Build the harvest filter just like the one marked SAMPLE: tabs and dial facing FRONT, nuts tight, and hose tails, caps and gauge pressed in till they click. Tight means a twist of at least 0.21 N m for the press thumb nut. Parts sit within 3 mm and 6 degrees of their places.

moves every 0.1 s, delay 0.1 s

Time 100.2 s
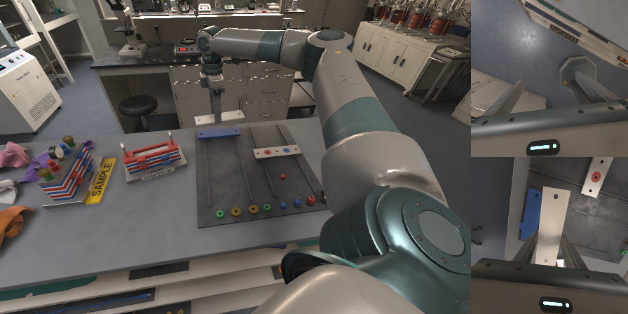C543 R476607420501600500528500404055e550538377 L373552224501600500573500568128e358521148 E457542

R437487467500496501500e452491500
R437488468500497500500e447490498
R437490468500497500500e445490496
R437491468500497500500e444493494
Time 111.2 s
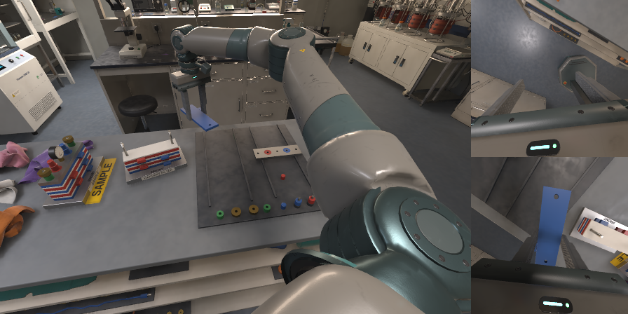C543 R458607423500600501414501448055e529535376 L373552224501600500573500568128e358521148 E457542

R454487458500550500500
R454491459500550501500
R456494460500549501500
R458496463500549501500e466491490
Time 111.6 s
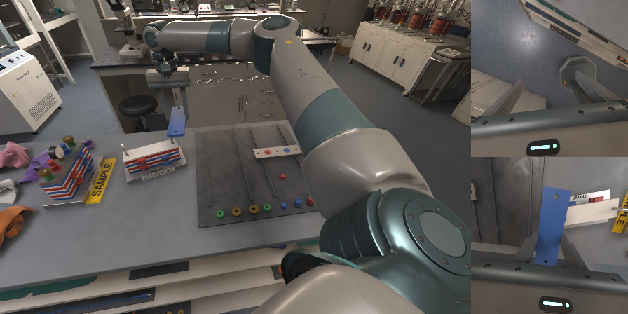C543 R443603410501600501400501501055e519532374 L373552224501600500573500568128e359521148 E457542

R462499466500549500500
R466501469500550500500
R472504474500549500500
R478504479500547501500
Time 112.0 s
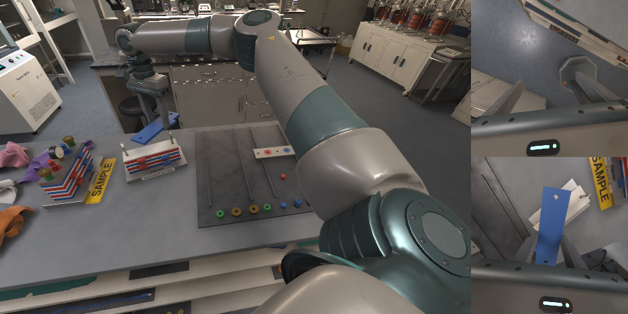C543 R430603400501600500415501553055e510529371 L373552224501600500573499568128e359521148 E457542

R486505486500541501500e484498494
R492504491500535501500
R496503495500526501500
R498501497500518501500
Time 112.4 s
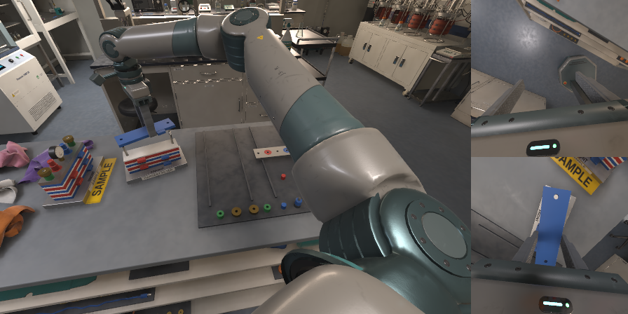C543 R425605395500600500447500585055e506528370 L373552224501600500573499568128e359521148 E457542

hold
hold
hold
hold
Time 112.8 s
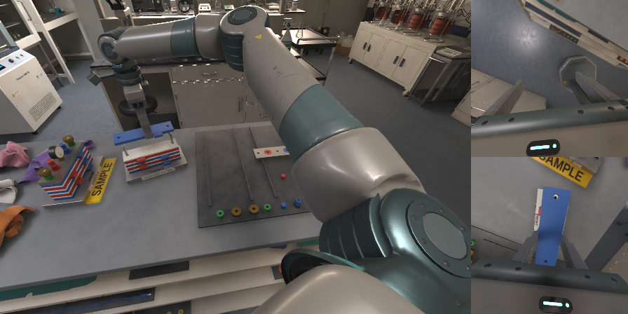C543 R424605395500600500457500591055e506528370 L373552224501600500573499568128e359521148 E457542

hold
hold
R502499500
R503499500
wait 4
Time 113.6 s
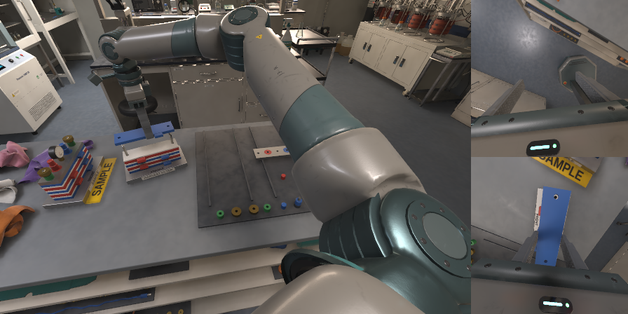C543 R425605395500600500457500590055e506528370 L373552224501600500573499568128e359521148 E457542

R501500500
R501502500
R501505500
R501509499
R501515499
R502521499
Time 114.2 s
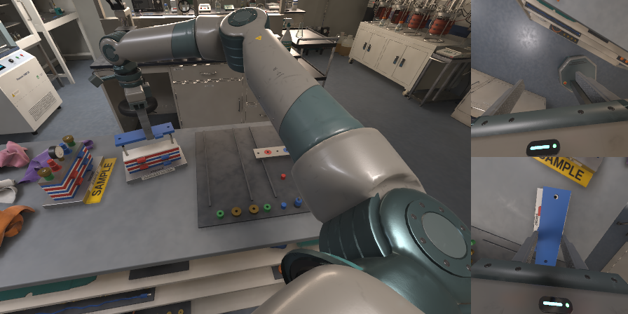C543 R424607395500600500457500590055e506529370 L373552224501600500573499568128e359521148 E457542

R502530500
R502535500e494518502
R501532500
R501524499
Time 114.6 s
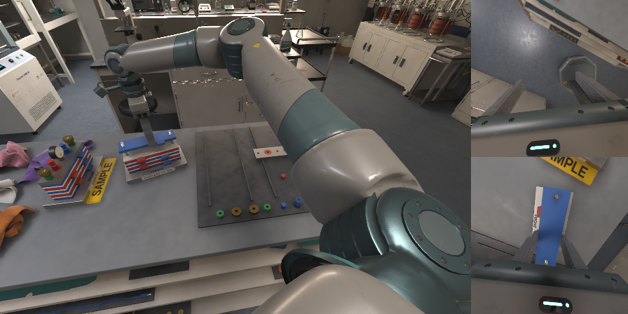C543 R425617395500600500458500591055e505535371 L373552224501600500573499568128e359521148 E457542

R501513499
hold
hold
hold
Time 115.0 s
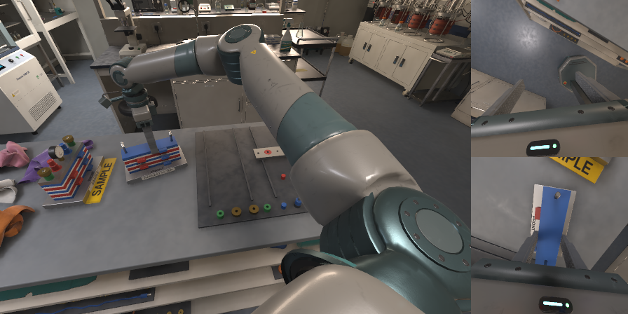C543 R424622395500600500457500590055e505536371 L373552224501600500573499568128e359521148 E457542

hold
R501499500500500500510
R501499500500500500509
hold
hold
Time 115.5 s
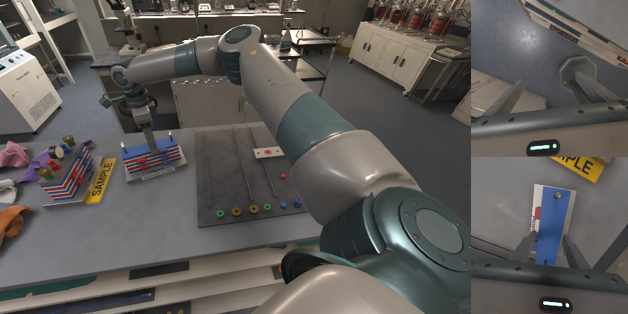C543 R424622395500600500457500590064e505536371 L373552224501600500573499568128e359521148 E457542

R502495499500500500509
R502487499
R506473500500501500500
R513460501500503500500
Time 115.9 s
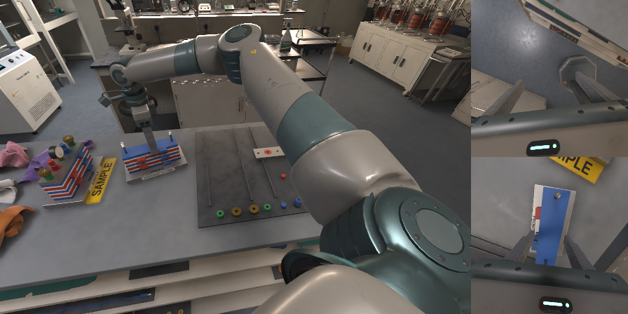C543 R425619395500600500458500591073e505535371 L373552224501600500573499568128e359521148 E457542

R527453503500504500500
R544454505500505500500e541472505
R558463506500505500500
R569474507500505500500
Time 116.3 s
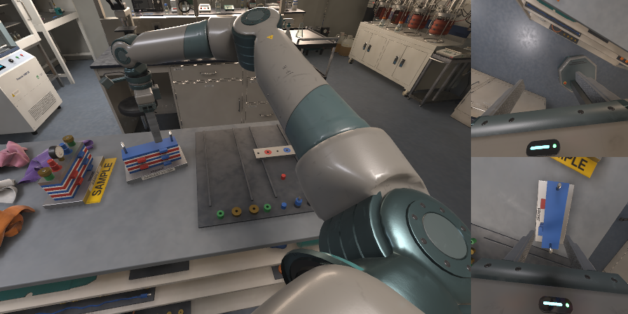C543 R436605396500600501462499592073e518526373 L373552224501600500573499568128e359521148 E457542

R573484507499505500500
R576492508499505500500
R576498508499504500500e567502503
R576502508499504499500
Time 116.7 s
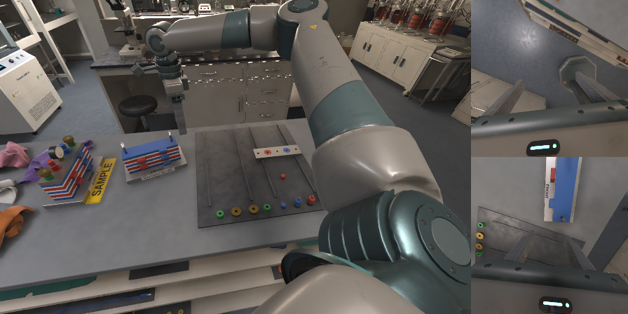C543 R459601399499600501467499594073e541525375 L373552224501600500573499568128e358521148 E457542

R576505507500504499500
R575508506
R575511507500503500500
R575513507499503500500e562518489
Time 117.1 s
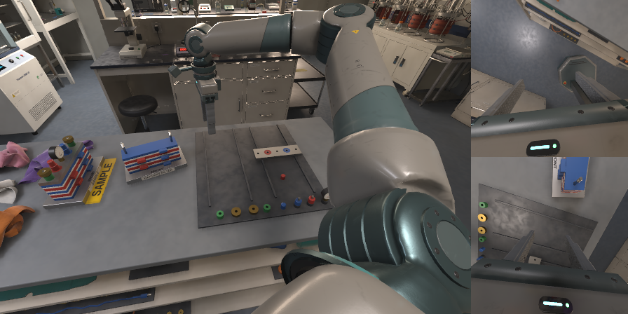C543 R482604401499600501470499596073e563528373 L373552224501600500573499568128e358521148 E457542

R574516507499504499500
R573517507499504499500
R572520506500504499500
R572522506500504499500
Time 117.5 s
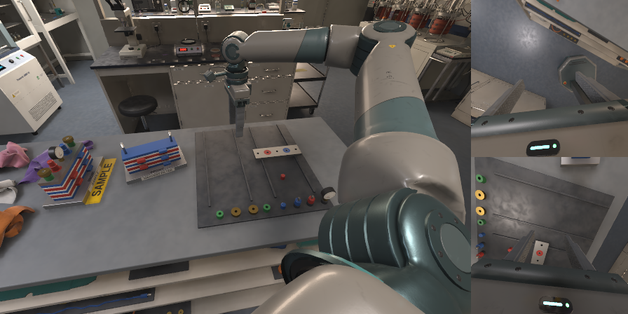C543 R506610404500600500475500597073e583536368 L373552224501600500573499568128e358521148 E457542

R571524507500504500500
R570527507500504500500
R566531506500504500500
R561534505500505499500
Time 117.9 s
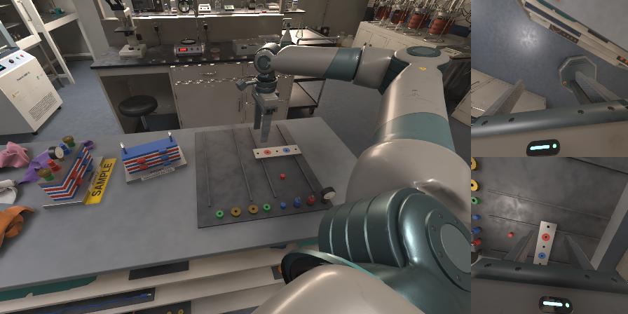C543 R528618406499600500479500598073e600546360 L373552224501600500573499568128e358521149 E457542

R550534504500505499500
R535530502500505499500
R520522501
hold
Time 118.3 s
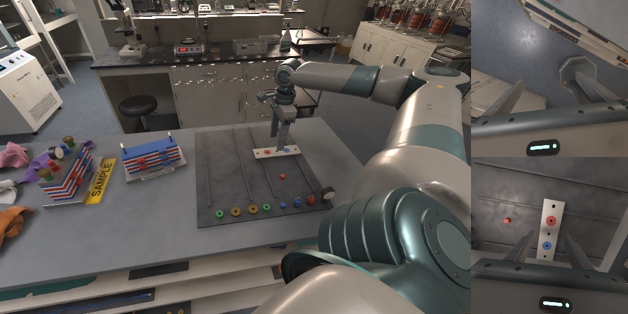C543 R541629407500600500484500599073e607552354 L373552224501600500573500568128e358521149 E457542

hold
R501500499
hold
hold
R500499499
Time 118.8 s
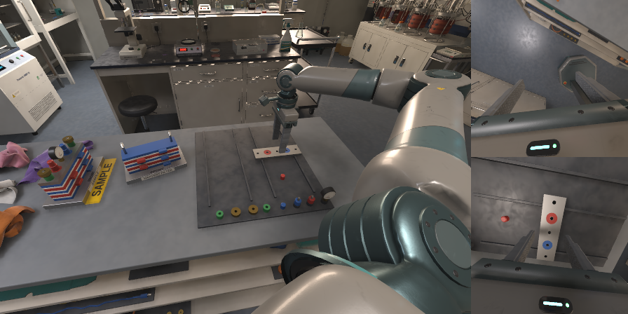C543 R542630407500600500484500599073e608553354 L373552224501600500573500568128e358521149 E457542

hold
R498499499
hold
hold
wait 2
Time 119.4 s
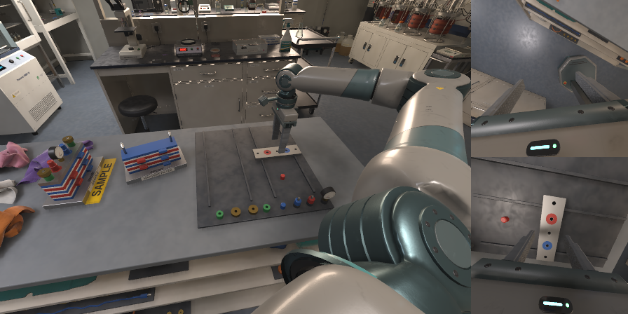C543 R541630407500600500484500599073e607552354 L373552224501600500573500568128e358521149 E457542

R500505498
R500512498
R500519498
R501521498500501500500
R500520499
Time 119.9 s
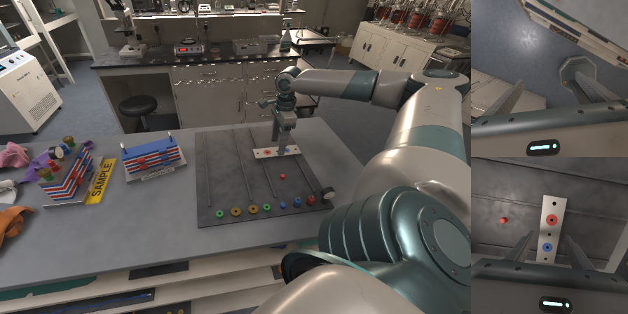C543 R541634407500600500484500599073e607553355 L373552224501600500573500568128e358521149 E457542

R501518499
R500511499
hold
hold
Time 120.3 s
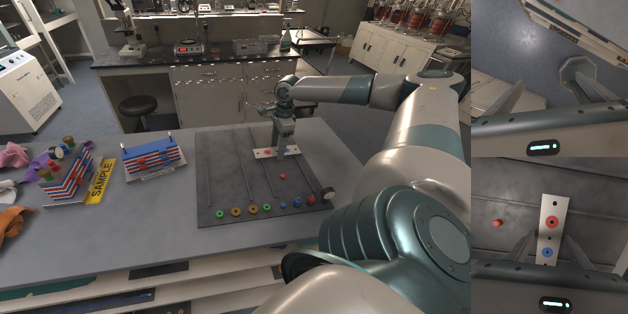C543 R541640407500600500485500599073e606553355 L373552224501600500573500568128e358521149 E457542

R501499499501500500470
hold
hold
hold
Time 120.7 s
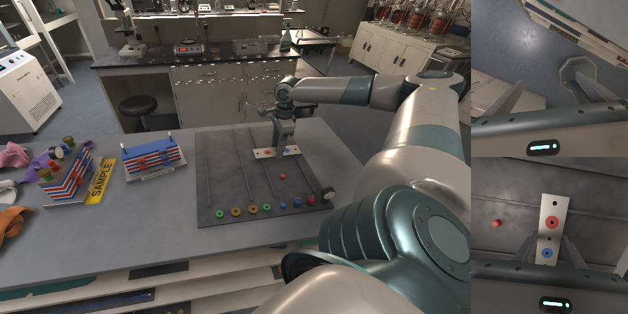C543 R541640407500600500485500599056e606553355 L373552224501600500573500568128e358521149 E457542

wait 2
R500491499
R499481499
R492467498500498500500
R481454497500496501500
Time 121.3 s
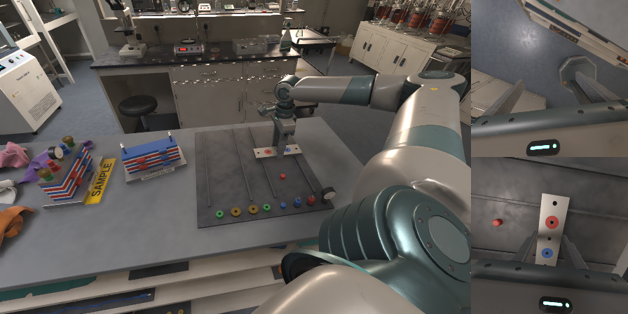C543 R541637407500600500485500599056e607553354 L373552224501600500573500568128e358521148 E457542

R465448494500495500500
R450448493501495500500
R439454492500495500500
R433461491500495500500
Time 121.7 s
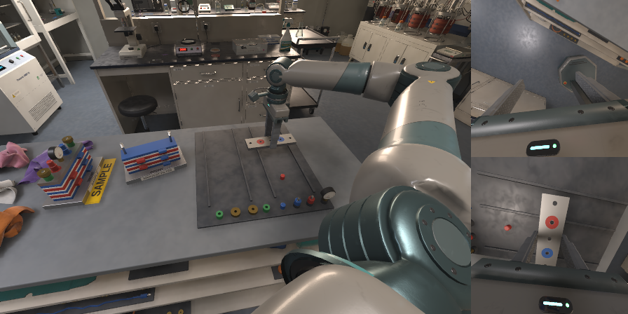C543 R528622405500600500480500598056e600548360 L373552224501600500573500568128e358521148 E457542

R430467490500495500500e449474527
R430470490e444473526
R429473490501496500500e443473523
R428474490e439474521
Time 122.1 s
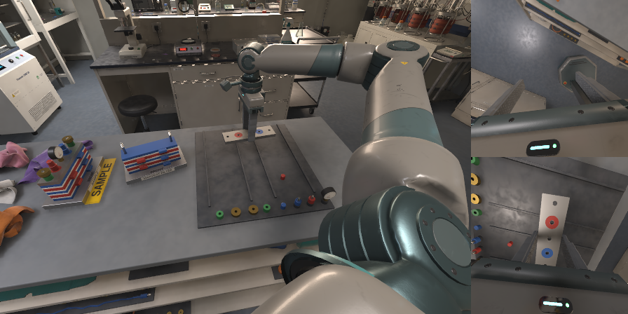C543 R506613403501600500475500597056e583540368 L373552224501600500573500568128e358521148 E457542

R427477489500496501500e435476519
R427478489500496501500e434479516
R427480489500496501500e432481513
R427481490501497501500e431484510
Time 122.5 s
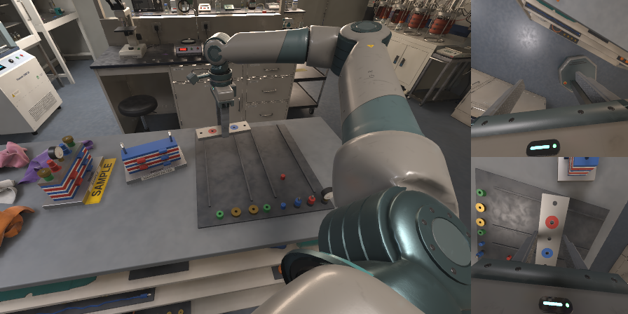C543 R483607400500600499471501596056e563533374 L373552224501600500573500568128e358521148 E457542

R427483490501497500500e429487507
R426484490501496500500e427488503
R426486489501496500500e425491500
R426488490501496501500e426492496
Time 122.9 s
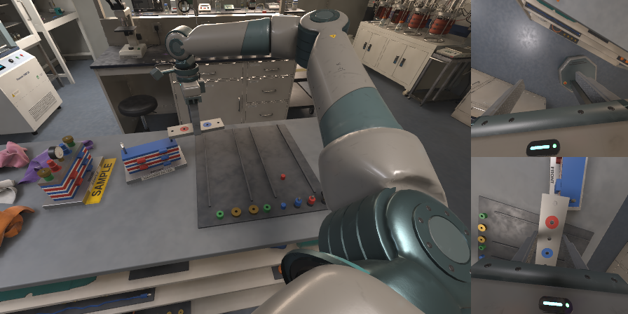C543 R459603398501600500468500595056e541529375 L373552224501600500573500568128e358521148 E457542

R426490489500496501500e425496493
R427492490500496501500e424499489
R430497490500495501500e426505487
R436501491501495501500e432508485
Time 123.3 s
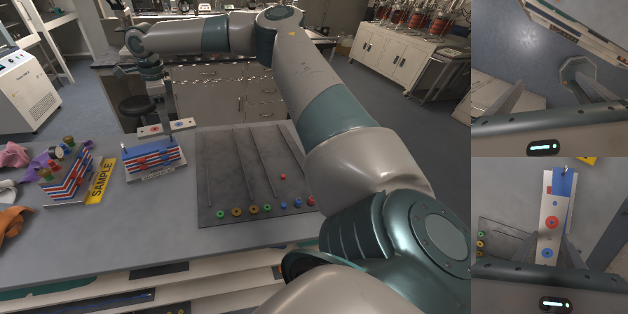C543 R435602395500600499463501593056e517528373 L373552224501600500573500568128e359521148 E457542

R452505493501495501500e447510487
R469507495501495500500e463510490
R486505498e479508494
Re490505497
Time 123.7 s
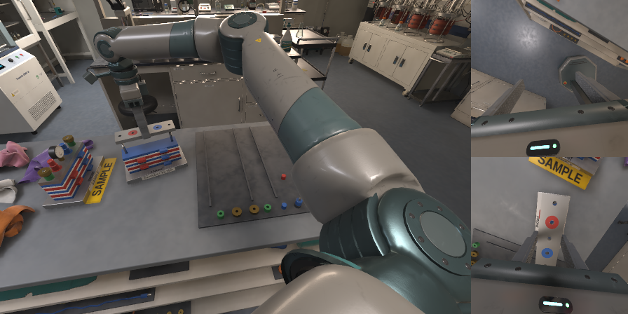C543 R422605393501600500458500591056e504531370 L373552223501600500573499568128e359521148 E457542

hold
hold
hold
hold
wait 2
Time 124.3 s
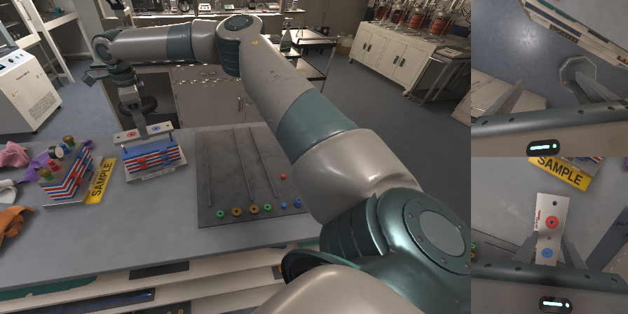C543 R422605393500600500458500591056e504531369 L373552223501600500573499568128e359521148 E457542

R503496499
hold
R503495499
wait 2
R502497499
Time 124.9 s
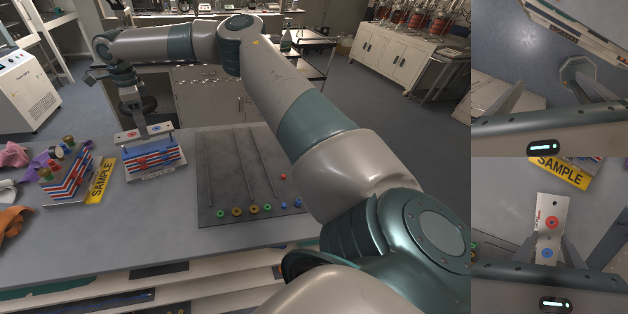C543 R422605393501600500458500591056e504531370 L373552223501600500573499568128e359521148 E457542

R501499500
R501503500
R501506500
R502510499
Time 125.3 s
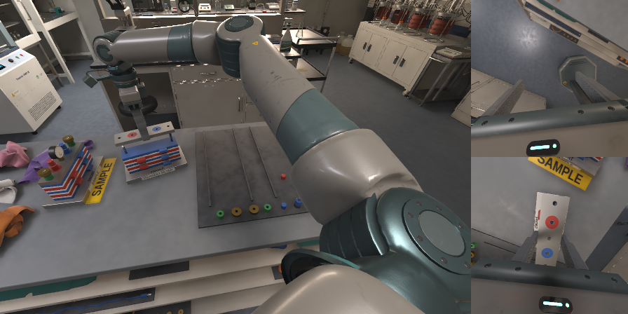C543 R422607393501600500458500591056e504532370 L373552224501600500573499568128e359521148 E457542

R502515499
R502521499e497512501
R501525499e496515501
R502523499e495514501
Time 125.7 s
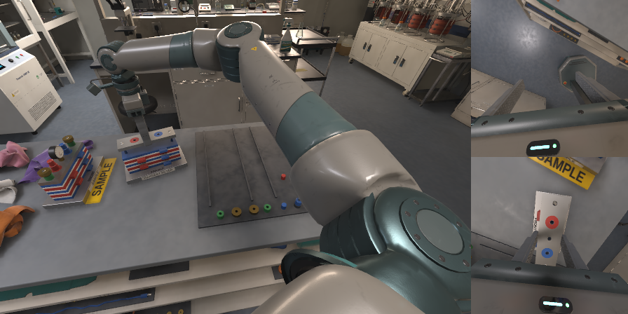C543 R422614393500600500458500591056e504536370 L373552224501600500573499568128e359521148 E457542

R502518499e496511500
R502508499e496508500
Re497503499
hold
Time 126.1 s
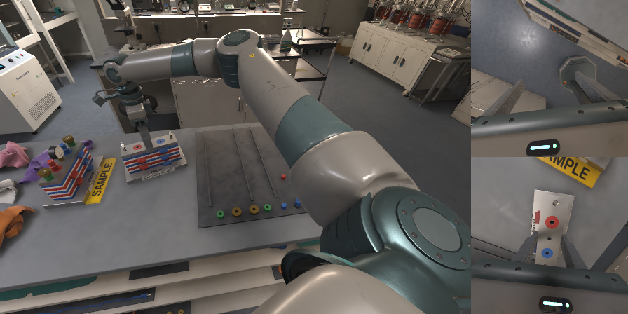C543 R422620393500600500458500591056e504538371 L373553223501600500573499568128e359521148 E457542

hold
hold
R501499499500500500510
R501499499500500500508
hold
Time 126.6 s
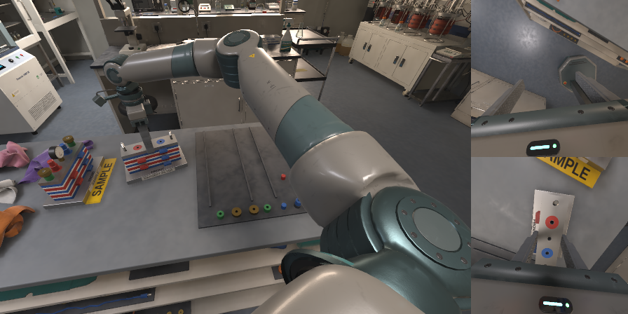C543 R422619393500600500458500591065e503538371 L373552224501600500573499568128e359521148 E457542

hold
R502500500500500500506
R502495500
R502488500
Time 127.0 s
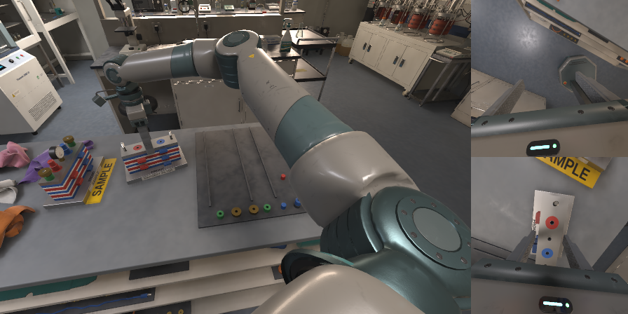C543 R422620393500600500458500591070e503538371 L373553224501600500573499568128e359522148 E457542

R501475500
R501464500
R501456500e499478494
R501454499
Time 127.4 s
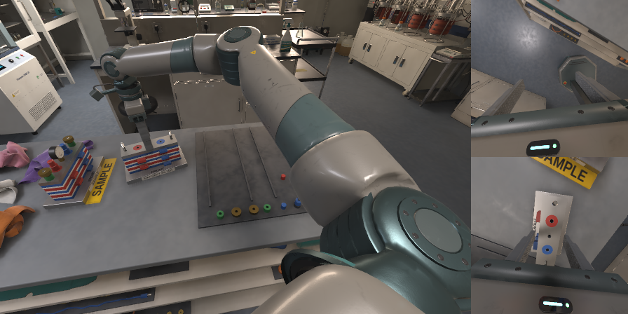C543 R422612394500600500458500591070e504534371 L373553224501600500573499568128e359521148 E457542

R502461499
R502471499
R502484500
hold
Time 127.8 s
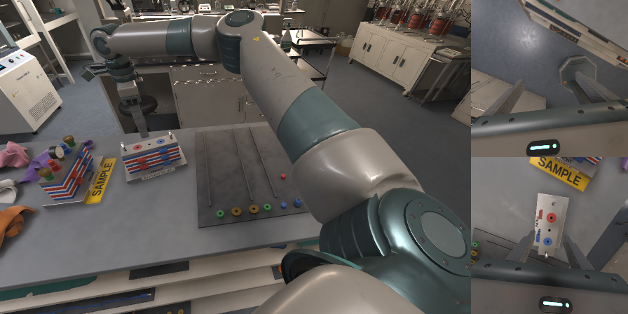C543 R422600394500600500458500591070e504528369 L373552224501600500573499568128e359521149 E457542

R502497500
hold
hold
hold
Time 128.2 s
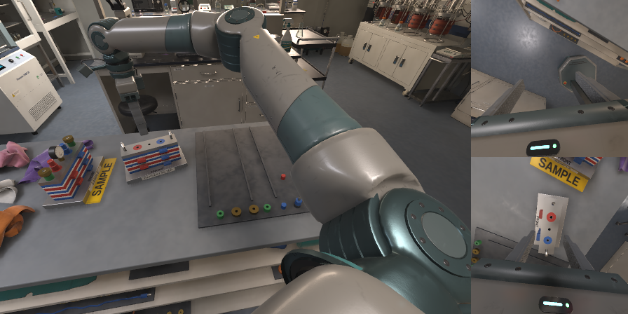C543 R422599393500600500458500591070e504528369 L373552224501600500573499568128e359521148 E457542

B501503498
B503510489
B506521477
B510532464
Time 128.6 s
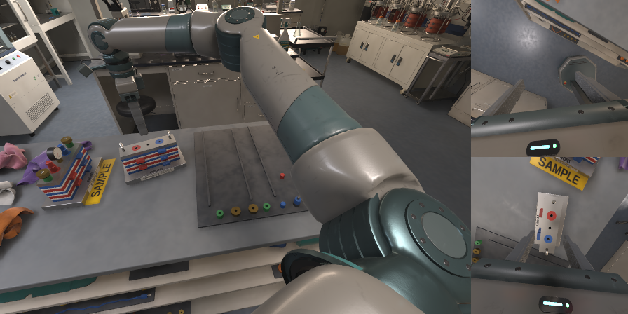C543 R421599393500600500458500591070e502528369 L373552224500600500573500568128e357521148 E457542

B514543453
B517551444
B519558436
B522562430
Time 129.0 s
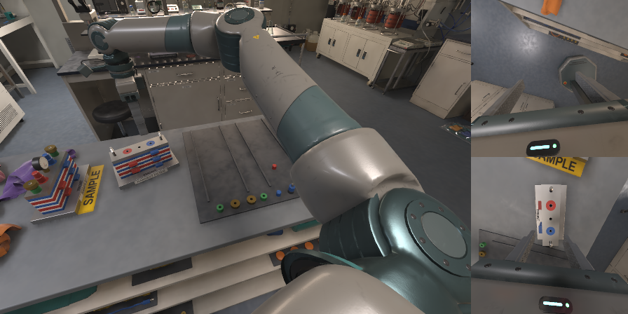C543 R422599394500600500458500591070e503528369 L373552224501600500573499568128e358521149 E457542

B523565426
B524566425
B523565427
B522562431
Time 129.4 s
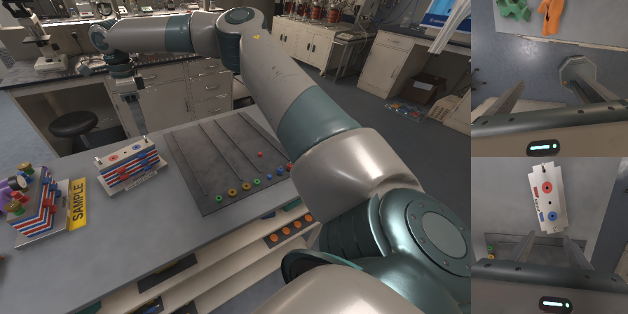C543 R422599394500600500458500591070e504528369 L373552224501600500573499568128e359521149 E457542

B519557437
B517550444
B514541453
B510530465
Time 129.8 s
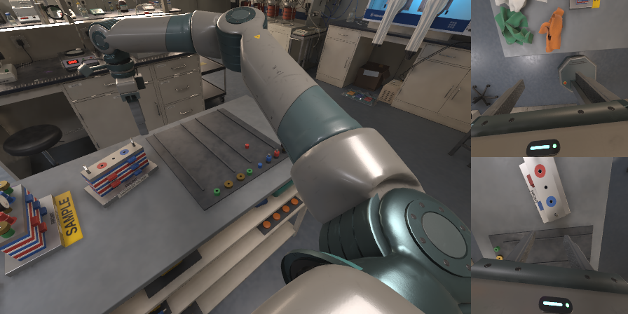C543 R422599394500600500458500591070e505528370 L373552224501600500573499568128e359521149 E457542

B506519478
B502509490
hold
hold
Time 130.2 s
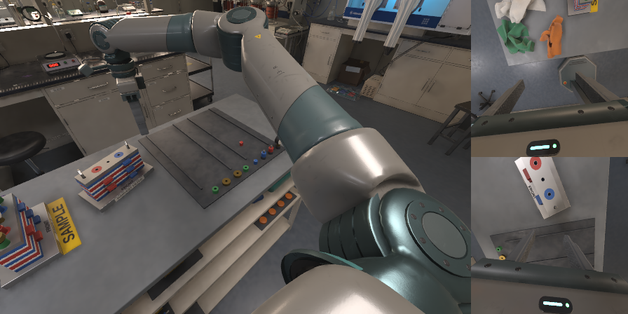C543 R422599394500600500458500591070e505528369 L374552224501600500573499568128e359521149 E457542

hold
hold
hold
hold
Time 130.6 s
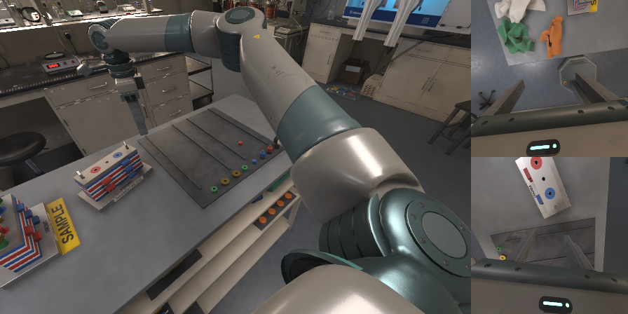C543 R422599394500600500458500591070e504528369 L373552224501600500573499568128e359521148 E457542

hold
hold
hold
hold
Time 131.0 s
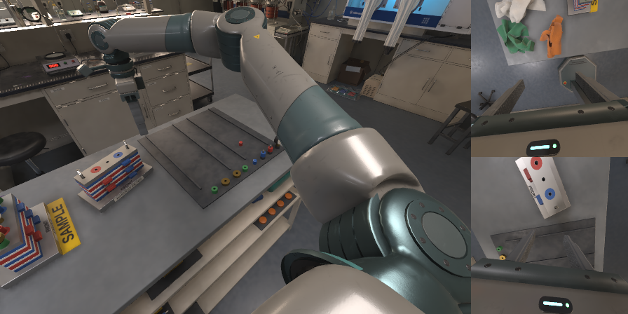C543 R422599394500600500458500591070e504528369 L373552224501600500573499568128e359521148 E457542

R502499500500497500470
R502500499500493500500
R503500498500485500500
R505501497500478500500
R509501496500468500500
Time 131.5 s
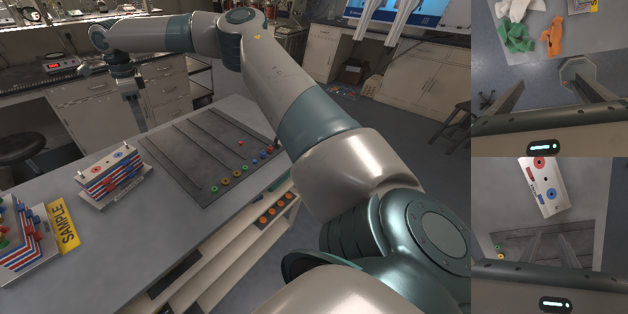C543 R422599393500600500450500586040e504529370 L373552224501600500573499568128e359521148 E457542

R513503494500461500500
R519505490500455501500e518504508
R524507488499452500500e524504508
R529508485499451500500
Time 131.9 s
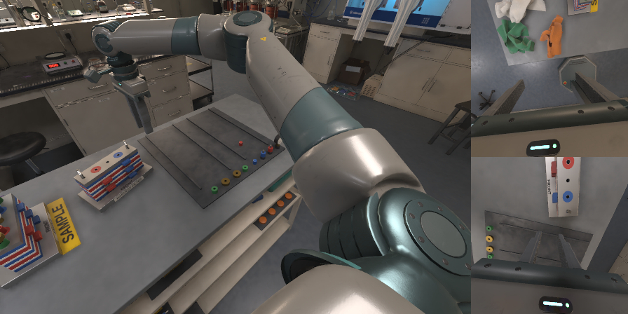C543 R426601391500600500418500558040e511530372 L373552224501600500573499568128e359521148 E457542

R533510483499450500500
R536512480500450500500
R539514478500450500500e538508509
R542515477500450500500
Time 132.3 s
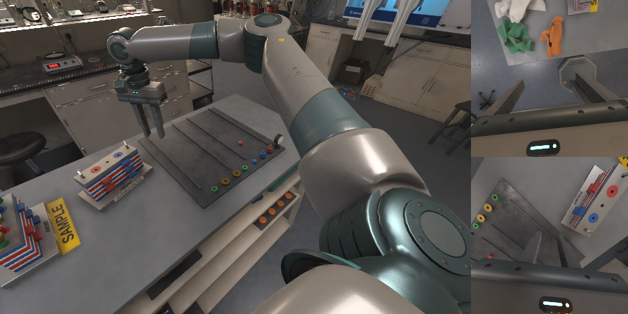C543 R436604386500600500400500506040e522532375 L373552224501600500573499568128e359521148 E457542

R544516476499450499500
R545516476499450499500
R545517475499450499500
R545519475499451500500e539512503
